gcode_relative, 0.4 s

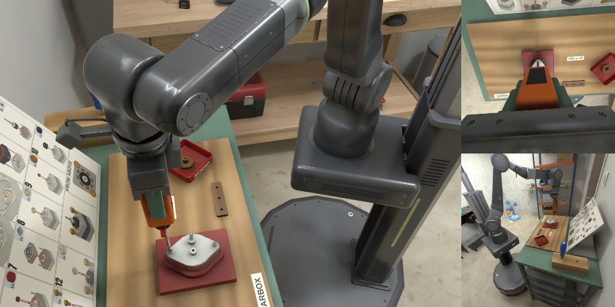R 366 451 1079, 1 0 -100, 42 -91 1, 42. Base. Camera 178 780 1564, 15 -67 -73, -98 -22 0

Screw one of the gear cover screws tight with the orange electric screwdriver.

G91 G1 X0.0 Y0.0 Z0.0 A0.0 B0.0 C0.0 S31.7
